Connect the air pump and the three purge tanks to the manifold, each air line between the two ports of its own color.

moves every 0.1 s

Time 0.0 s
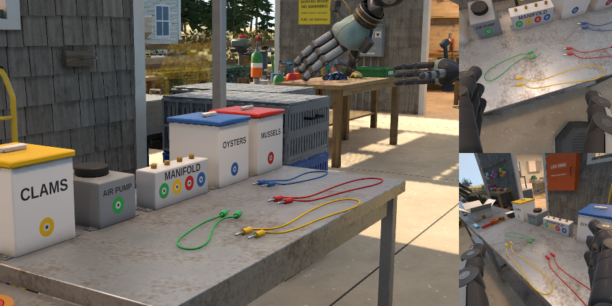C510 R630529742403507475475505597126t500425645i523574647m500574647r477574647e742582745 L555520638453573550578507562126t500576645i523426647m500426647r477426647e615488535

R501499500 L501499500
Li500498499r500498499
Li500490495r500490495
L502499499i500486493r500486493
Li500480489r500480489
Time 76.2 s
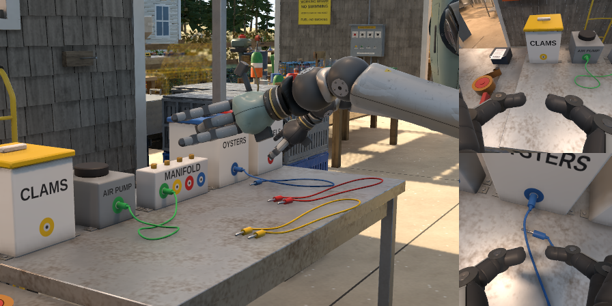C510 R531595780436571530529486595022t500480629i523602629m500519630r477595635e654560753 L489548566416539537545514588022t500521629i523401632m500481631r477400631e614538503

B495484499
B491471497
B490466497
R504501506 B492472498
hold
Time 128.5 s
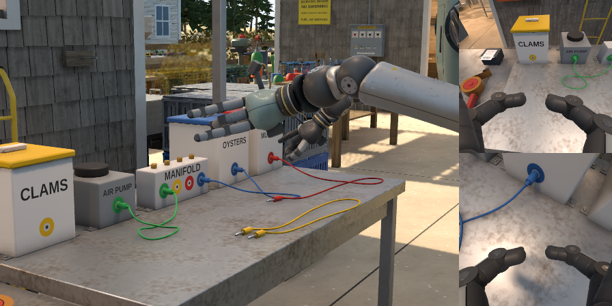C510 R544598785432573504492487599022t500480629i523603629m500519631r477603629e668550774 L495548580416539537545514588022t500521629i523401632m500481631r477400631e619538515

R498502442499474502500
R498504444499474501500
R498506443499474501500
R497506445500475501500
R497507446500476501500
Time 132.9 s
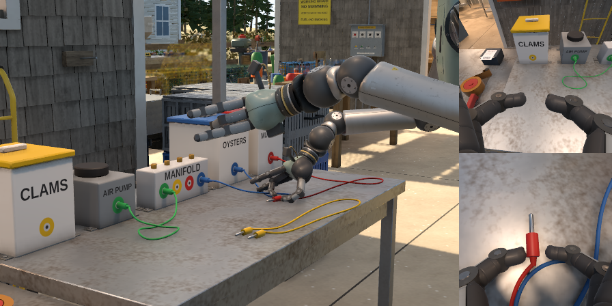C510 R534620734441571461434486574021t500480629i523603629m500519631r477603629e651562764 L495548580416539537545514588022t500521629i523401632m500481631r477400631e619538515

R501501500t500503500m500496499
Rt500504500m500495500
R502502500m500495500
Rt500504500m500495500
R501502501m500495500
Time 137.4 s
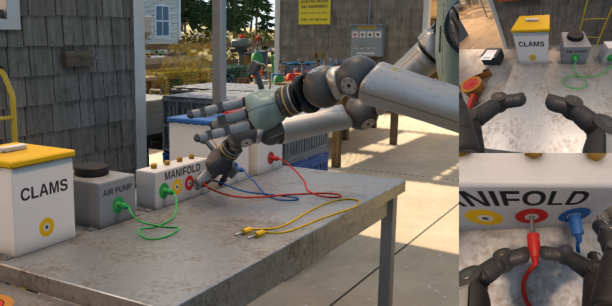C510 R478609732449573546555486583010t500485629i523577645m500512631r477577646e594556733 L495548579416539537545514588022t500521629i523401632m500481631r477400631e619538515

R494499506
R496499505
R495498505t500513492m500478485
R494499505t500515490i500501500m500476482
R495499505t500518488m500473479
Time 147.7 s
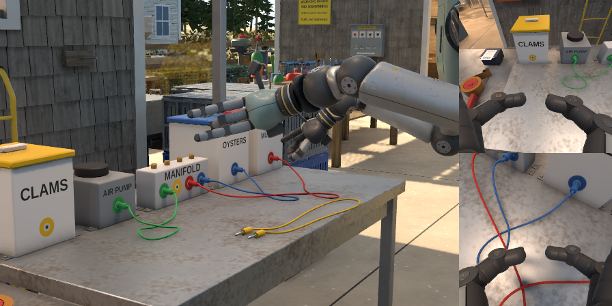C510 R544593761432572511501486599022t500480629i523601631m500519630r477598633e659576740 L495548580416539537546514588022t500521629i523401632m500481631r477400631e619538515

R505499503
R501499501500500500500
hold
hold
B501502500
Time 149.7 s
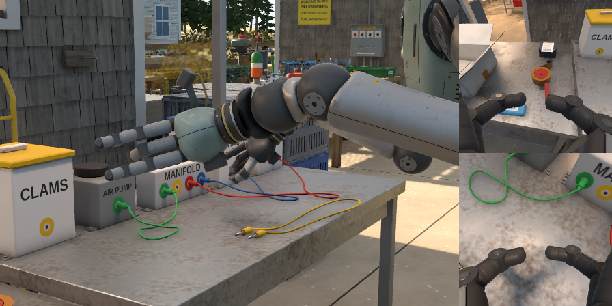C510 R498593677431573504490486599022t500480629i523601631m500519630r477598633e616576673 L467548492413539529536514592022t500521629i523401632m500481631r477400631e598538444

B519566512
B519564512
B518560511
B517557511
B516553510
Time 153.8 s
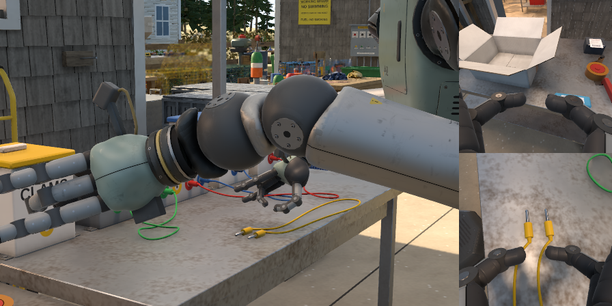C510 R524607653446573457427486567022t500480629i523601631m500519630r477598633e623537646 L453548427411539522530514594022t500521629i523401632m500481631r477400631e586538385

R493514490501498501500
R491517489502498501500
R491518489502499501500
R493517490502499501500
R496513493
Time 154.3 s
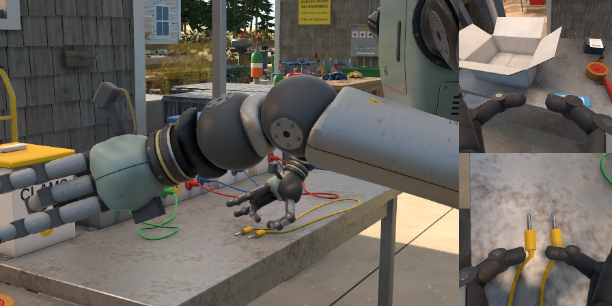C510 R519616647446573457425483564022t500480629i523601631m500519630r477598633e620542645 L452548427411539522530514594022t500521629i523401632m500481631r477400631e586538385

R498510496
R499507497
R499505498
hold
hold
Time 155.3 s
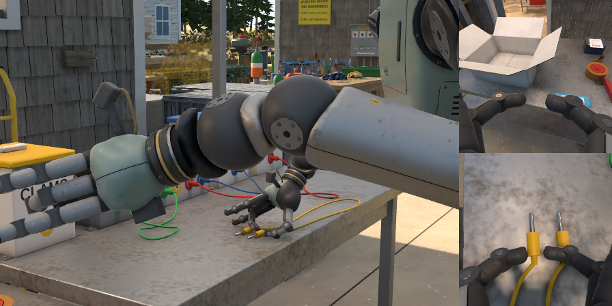C510 R518620646446573457425483564016t500483629i523600631m500516630r477598633e619543644 L453548427411539522530514594022t500521629i523401632m500481631r477400631e586538385

Rt500503500m500495500
R501501499t500503500
Rt500499500m500500501
Rt500504497i500501499m500492496r500503497
R501499500t500509493i500498502m500484489r500501500
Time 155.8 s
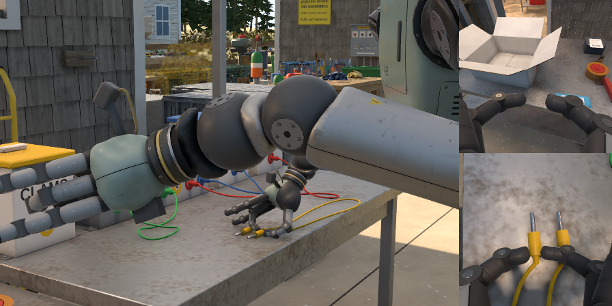C510 R518620646446573458425482564011t500484629i523600632m500513630r477598633e619544644 L453548427411539522530514594022t500521629i523401632m500481631r477400631e586538385

R501495500t500514490i500495504m500478484r500497502
R501486499t500513491i500493505m500479485r500495504
R500477500t500512493i500492506m500481489r500494505
R499471503500502500500t500508496i500493505m500487493r500493505
R497469507500505500500t500506497i500493504m500489495
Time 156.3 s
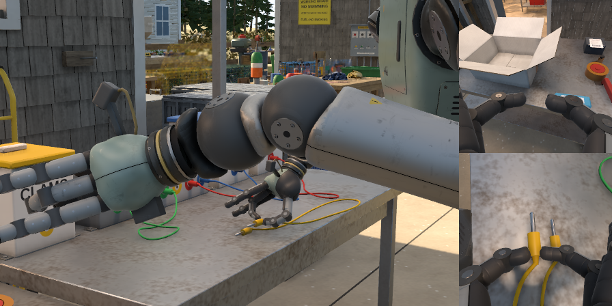C510 R518611646446573458426483565010t500485629i523591638m500512630r477592638e621541644 L452548427411539522530514594022t500521629i523401632m500481631r477400631e586538385

R492471516500511500500i500495503m500489494r500496503
R487474527499517500500t500507496i500496502r500496502
R482477534499521500500i500495503
R480479538500523500500r500499501
R479480540500525500500i500495502m500488493r500497501
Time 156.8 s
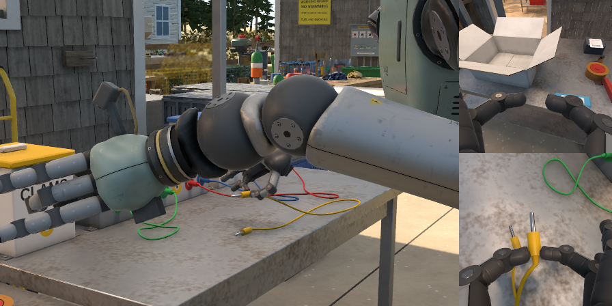C510 R510598661436573477451484585010t500485629i523583643m500512630r477586642e621542644 L453548427411539522530514594022t500521629i523401632m500481631r477400631e586538385

R479481540500526500500i500498501m500489494r500497502
R480483540500525500500t500508495i500498501m500487492r500499501e488502506
R479485541500525500500t500510494i500497501m500484490r500498501e485500508
R478492541500526500500t500511493i500498501m500482489r500500499e481502507
R478500540500526500500t500513492m500480487r500502499
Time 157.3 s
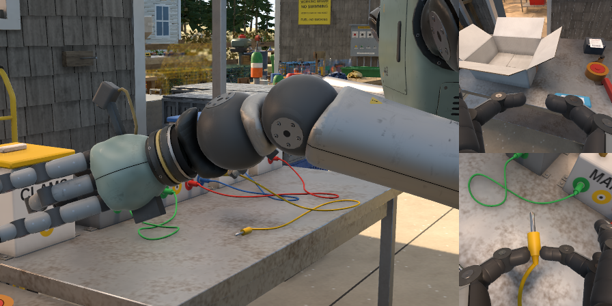C510 R498590684432573508496485599010t500485629i523579645m500512630r477583643e613544647 L453548427411539522530514594022t500521629i523401632m500481631r477400631e586538385

R479507539500525500500t500514491i500499500m500478485r500499500
R479511540500525500500m500477484r500497501
R478512540500525500500t500516490m500476483r500499500
R478511538501524499500r500498501
R479510533501519499500r500497501e465500507
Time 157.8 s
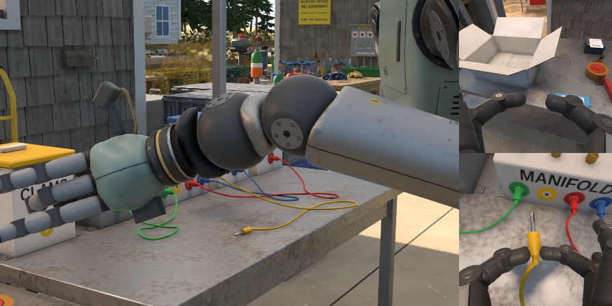C510 R485596707443574537541486590010t500485629i523578645m500512631r477583643e596546650 L453548427411539522530514594022t500521629i523401632m500481631r477400631e586538385

R481507527501514500500e468498506
R486505517500508500500
R491502508
R497500503t500514491i500499500m500478485r500499501
R500499500t500511493i500498501m500483489r500497501
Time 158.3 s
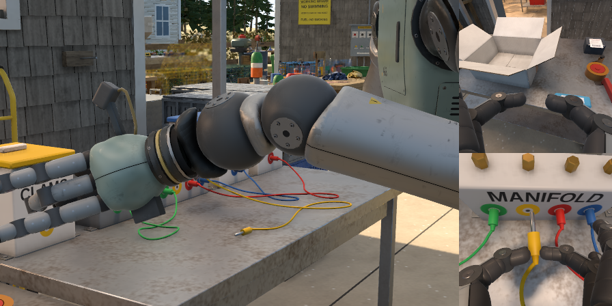C510 R478598716449574544552486584010t500485629i523577645m500512631r477579645e585546651 L452548427411539522530514594022t500521629i523401632m500481631r477400631e586538385

Rt500507496i500498501m500488493
Ri500499501r500498501
Rr500501500
Ri500501500
hold
R500499498
hold
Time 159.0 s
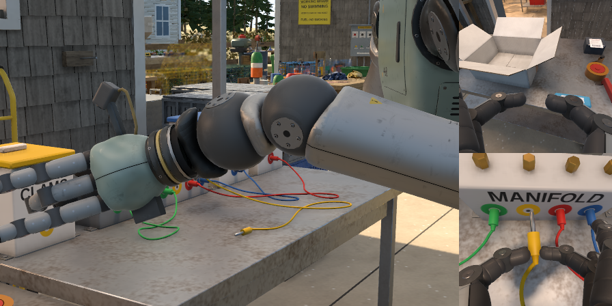C510 R478598715449574544552486584010t500485629i523577646m500512631r477577646e585546651 L453548427411539522530514594022t500521629i523401632m500481631r477400631e586538385

hold
hold
R500504500t500510494i500501499m500484490r500501499
R499510500500501500500t500511494m500483489
R497517500500502500500m500482489
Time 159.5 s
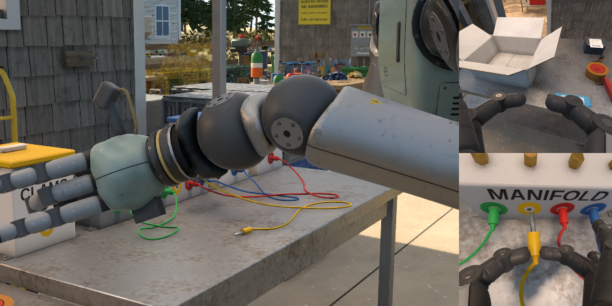C510 R477601715449574544553486584010t500485629i523577645m500512631r477577645e584547651 L453548427411539522530514594022t500521629i523401632m500481631r477400631e586538385

R495520500500503500500
R494517502
R492510504
R491504507
R490500507
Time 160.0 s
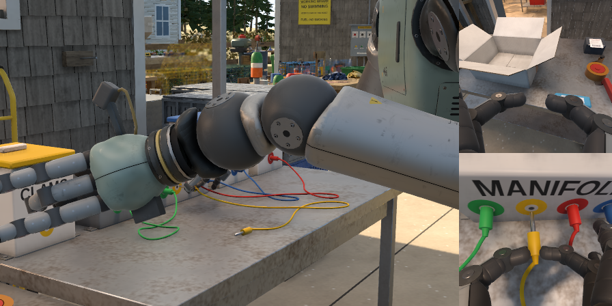C510 R473609717451574545555486583009t500485629i523578645m500512631r477578645e578549649 L452548427411539522530514594022t500521629i523401632m500481631r477400631e586538385

R491498506501501500500
R492498505
R494498505
R496498504
R495498504t500514491m500479485
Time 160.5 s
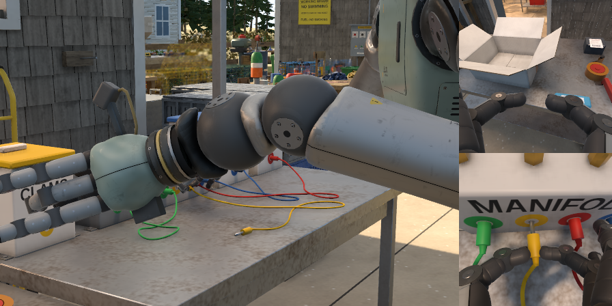C510 R469609720451574546555485582009t500485629i523578645m500512631r477578645e572548648 L453548427411539522530514594022t500521629i523401632m500481631r477400631e586538385

R495499504t500516489m500476482
R496499503t500518488m500473479
R498499503t500520486m500471476
Rt500522484m500469473
R498498503t500523483m500468471
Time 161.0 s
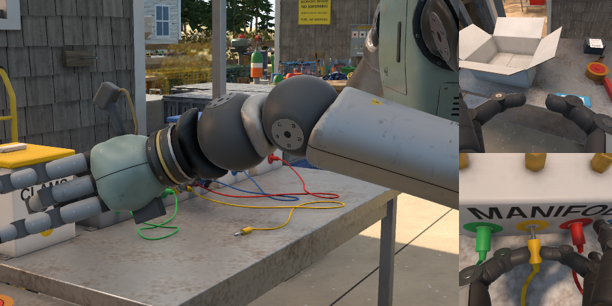C510 R468609720451574546555485582009t500485629i523578645m500512631r477578645e569548648 L453548427411539522530514594022t500521629i523401632m500481631r477400631e586538385

hold
hold
R500500501t500521484i500499501m500469473r500499501
R502501500t500518487i500497501m500473478r500497501e502498502
R502502500t500515490i500495502m500477483r500495502
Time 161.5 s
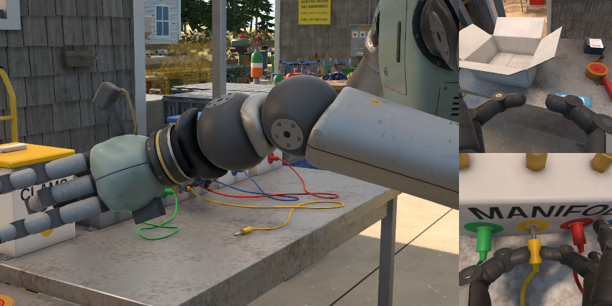C510 R468609720451574546555485582009t500485630i523577645m500512631r477578645e570547649 L452548427411539522530514594022t500521629i523401632m500481631r477400631e586538385

R502502500t500512493i500495502m500482488r500494502
R504503498t500508495m500487492
R507504497t500506497i500500501m500491495r500500501
R509504495t500505497i500502499m500493496r500503499
R509502495t500504497i500504498m500494496r500505498
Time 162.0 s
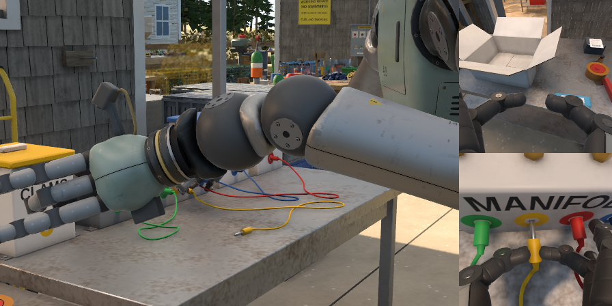C510 R470610719451574546555485582009t500485630i523574647m500512631r477574647e573548649 L452548427411539522530514594022t500521629i523401632m500481631r477400631e586538385

R508500495t500503498i500507496m500496497r500507497
R507501495i500511495r500510495
R505500496i500511495m500496498r500511495
Ri500509495r500509495
Ri500506496r500507496
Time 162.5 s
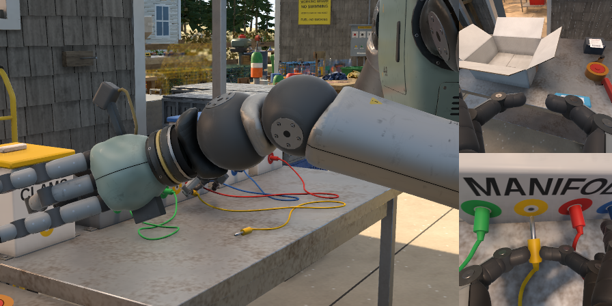C510 R472611718451574546555486582010t500485630i523586641m500512631r477586641e576549649 L453548427411539522530514594022t500521629i523401632m500481631r477400631e586538385

Ri500505497r500505497
Rt500502499i500504497r500504497
R500499500
R497498502t500503499i500501500r500500499
R495497503t500503498i500499501m500495498r500499501
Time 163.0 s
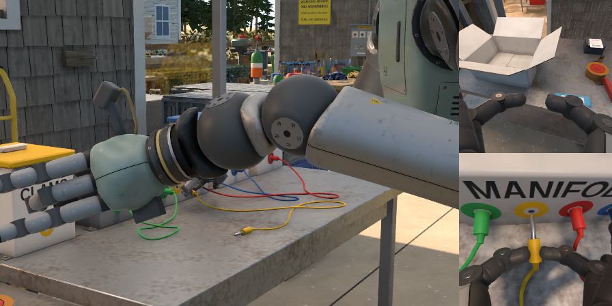C510 R471611718451574546555485582010t500485630i523592637m500512631r477591638e575549648 L453548427411539522530514594022t500521629i523401632m500481631r477400631e586538385

R495497503i500498502r500498502
R497497503i500497502
R498497502
R498496501
R498496501
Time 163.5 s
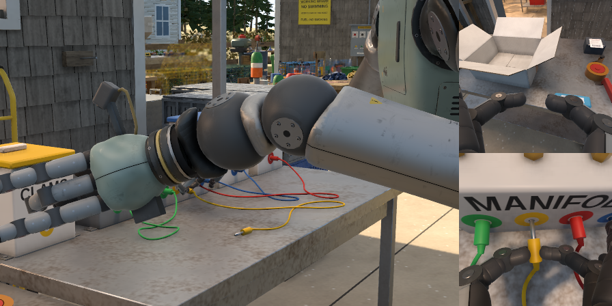C510 R469610720451574546555486582010t500485630i523589639m500512631r477589639e572548649 L453548427411539522530514594022t500521629i523401632m500481631r477400631e586538385

R498496501
R499496501
R499497501
hold
hold
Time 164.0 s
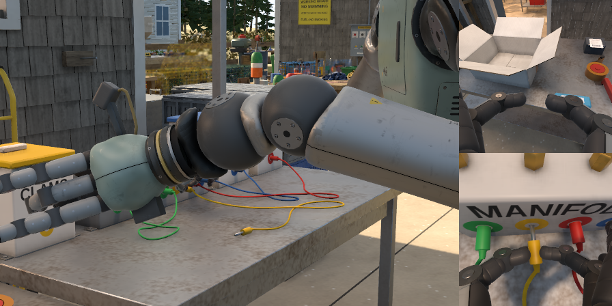C510 R468609720451574546555486582010t500485629i523589639m500512631r477589639e571547649 L452548427411539522530514594022t500521629i523401632m500481631r477400631e586538385

hold
R502499500
R502500501t500502499
R502501502r500501499
R503501502i500501499m500496497
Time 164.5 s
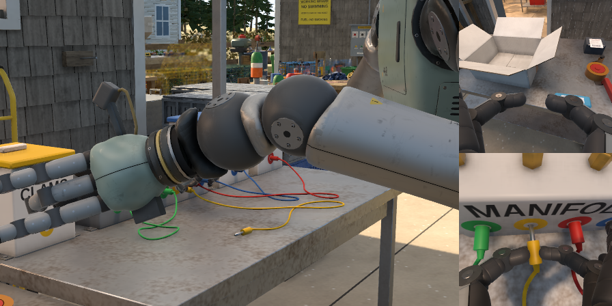C510 R468609721451574546555486582010t500484630i523589639m500512631r477589639e571547649 L453548427411539522530514594022t500521629i523401632m500481631r477400631e586538385

R503501501
R504502500
R505502499
R506503498i500501499m500497499r500501499
R507502497i500502499r500502499
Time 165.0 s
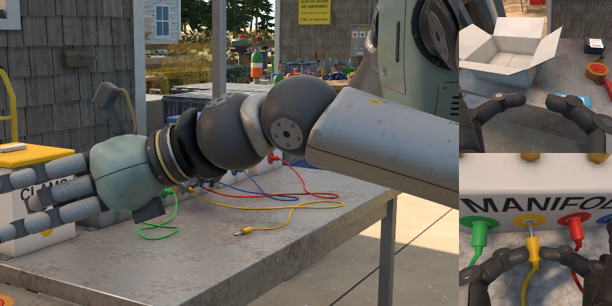C510 R470610720451574546555486582010t500484630i523590638m500511630r477590638e572548649 L452548427411539522530514594022t500521629i523401632m500481631r477400631e586538385

R508502497
R508502497i500502499r500502499
R508502497i500501499m500498499r500501499
R508502496i500501499r500501499
R506501497i500502499
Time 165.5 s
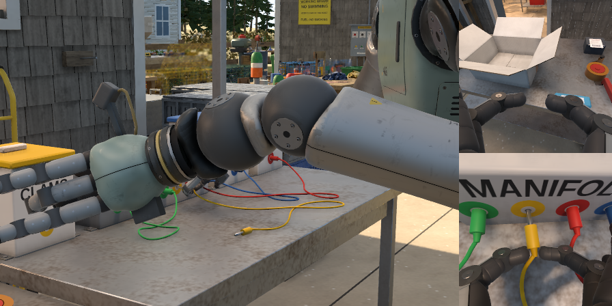C510 R473611719451574546555485582009t500484630i523593637m500511630r477593637e576549648 L452548427411539522530514594022t500521629i523401632m500481631r477400631e586538385

R504500499r500502499
R502499499
Ri500501499
Ri500502498r500501499
Rt500504497m500496498r500502498
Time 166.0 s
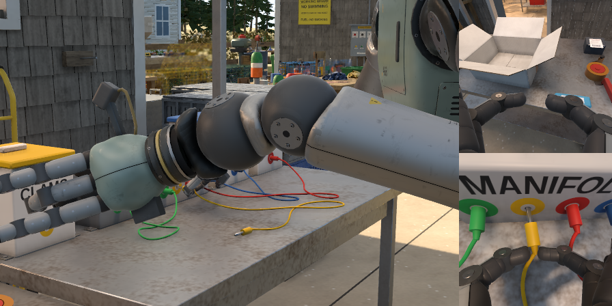C510 R473611718451574546555485582007t500485630i523595635m500510630r477595636e577549648 L452548427411539522530514594022t500521629i523401632m500481631r477400631e586538385

R501498499t500511493i500499501m500486491r500501499
R501497499500501500500t500519487i500495504m500476482r500497502
R500497498500503500500t500523483i500493505m500470474r500493505
R500496498500504500500t500522484m500472477
R499496499500503501500t500524482i500495503m500469473r500493504
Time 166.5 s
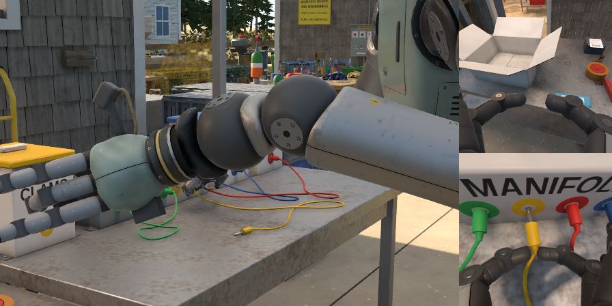C510 R473610718453574548558485580006t500486630i523590639m500509630r477590639e576549648 L452548427411539522530514594022t500521629i523401632m500481631r477400631e586538385

R499496500500503501500t500524481i500494503r500493504
R497497501i500494504m500468472r500493504
R495497503t500524480i500494504m500468471r500493504
R494497504i500494503r500494503
R493496505i500498501
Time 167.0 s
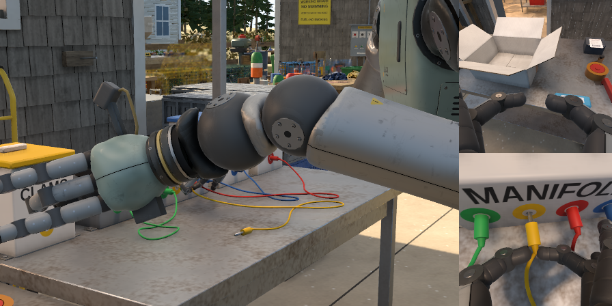C510 R471610718454574549560486579006t500486631i523581644m500509630r477581644e574550648 L453548427411539522530514594022t500521629i523401632m500481631r477400631e586538385

R493497506
R495497505t500525480i500499500r500498501
hold
R496497505
Ri500498501
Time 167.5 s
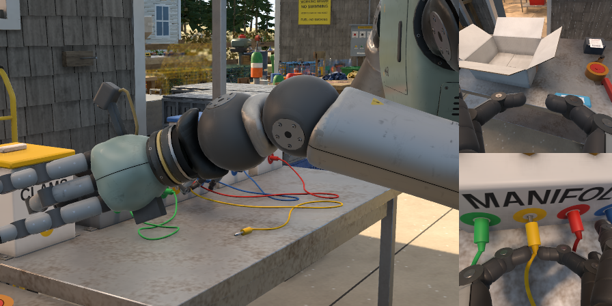C510 R471610719454575548560486579006t500486630i523580644m500509630r477578645e572549647 L453548427411539522530514594022t500521629i523401632m500481631r477400631e586538385

hold
R495497505
R492497507
R488497509
R484497512
R487499510
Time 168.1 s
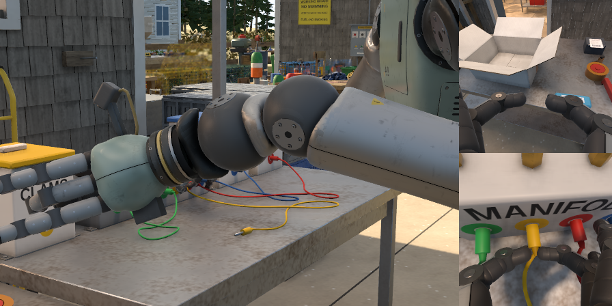C510 R467610720454575548560486579006t500486630i523578645m500510629r477578645e568548647 L453548427411539522530514595022t500521629i523401632m500481631r477400631e586538385

R491498509
R492498509
R495498507e497496502
R498498504e502497503
R501499501
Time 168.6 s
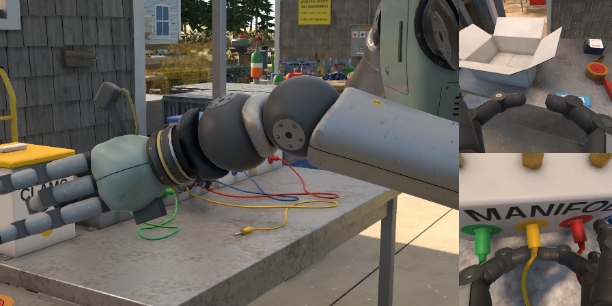C510 R468610720454574548559486579006t500486631i523578645m500509630r477578645e569548648 L453548427411539522530514595022t500521629i523401632m500481631r477400631e586538385

R504499499
R504499499
hold
hold
Rt500523481i500502499m500470475r500502499
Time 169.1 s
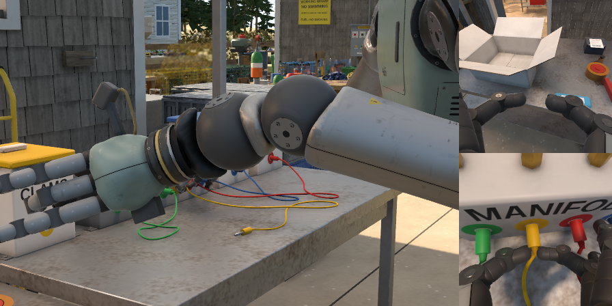C510 R468609720453574548560486579005t500486632i523578645m500509630r477578645e570548648 L452548427411539522529514595022t500521629i523401632m500481631r477400631e586538385

R502500500t500513489i500511494m500484488r500512494
Rt500499497i500516491m500502498r500518489
R502499499t500494499i500521486m500510500r500517489
R504496498t500493498i500516488m500512500r500512491
R506490496t500493498i500509493r500510492
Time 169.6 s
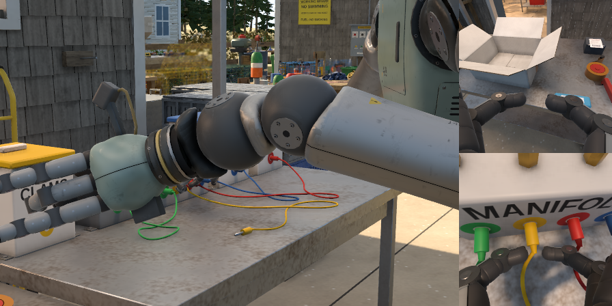C510 R469609720454574549560486579018t500481630i523600632m500517630r477597634e571548648 L452548427411539522530514594022t500521629i523401632m500481631r477400631e586538385

R509484493500499500500t500495498i500505496m500504501
R512480489500497500500t500499499
R518481483500491500500
R523485476500484500500m500499500
R527489470499478500500t500501501e543491505
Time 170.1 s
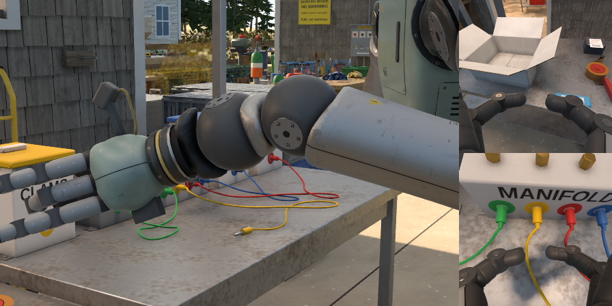C510 R478600711446574540546486588023t500479628i523602630m500519631r477602629e585547650 L452548427411539522530514594022t500521629i523401632m500481631r477400631e586538385

R529492465499474501500e544490503
R529494463499472501500
R529494463499472501500
R529494464499472501500
R529496464499472501500
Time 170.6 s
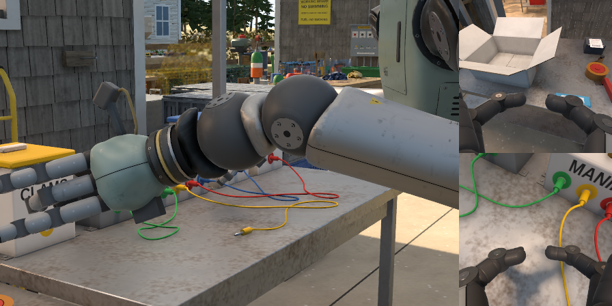C510 R493597691432573509497486599022t500479629i523602630m500519631r477602629e606542650 L453548427411539522530514594022t500521629i523401632m500481631r477400631e586538385

R529499464499472501500
R529502464499472501500
R528505464499472501500
R528507465499472501500
R527508465500472500500e505483507
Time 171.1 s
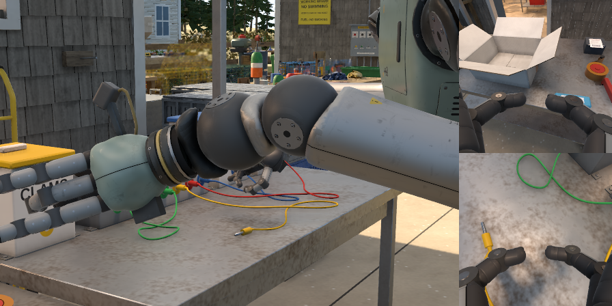C510 R508599672436572474449486585022t500479629i523602630m500519631r477602629e615537650 L453548427411539522530514594022t500521629i523401632m500481631r477400631e586538385

R526509466500474500500e502483508
R521511469499478501500
R514512475499484501500
R507510484499490500500
R501507492
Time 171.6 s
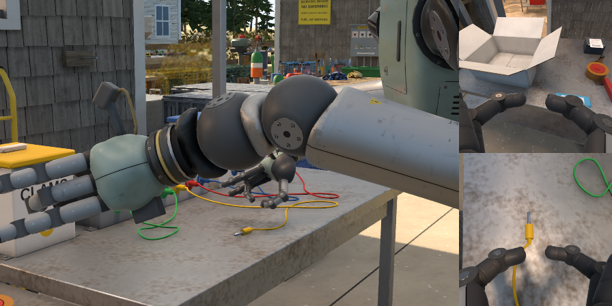C510 R516605658447572455425486565022t500479629i523602630m500519631r477602629e615532653 L452548427411539522530514594022t500521629i523401632m500481631r477400631e586538385

R499504497
R500501498500500500500
R501499499
hold
hold
hold
